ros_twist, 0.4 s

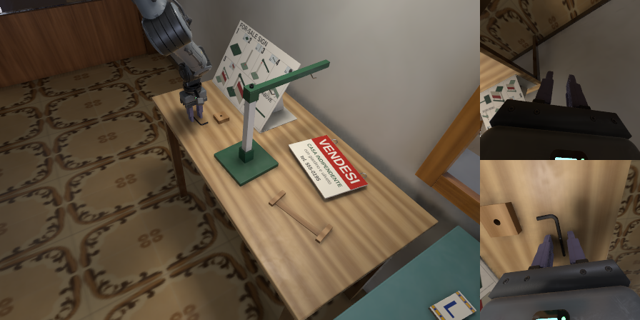R 246 -210 20, 0 0 -100, -99 -14 0, 30. L 260 330 249, 50 -3 -86, 51 82 27, 28. Base. Camera -38 -1130 790, 32 60 -74, 89 -45 3

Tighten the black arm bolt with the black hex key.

right_twist: {linear: {x: 0.000, y: 0.001, z: -0.016}, angular: {x: 0.00, y: 0.00, z: 0.00}}
right_gripper: {position: 0.030}
left_twist: {linear: {x: 0.000, y: 0.000, z: 0.000}, angular: {x: 0.00, y: 0.00, z: 0.00}}
left_gripper: {position: 0.028}
cmd_vel: {linear: {x: 0.000, y: 0.000}, angular: {z: 0.000}}
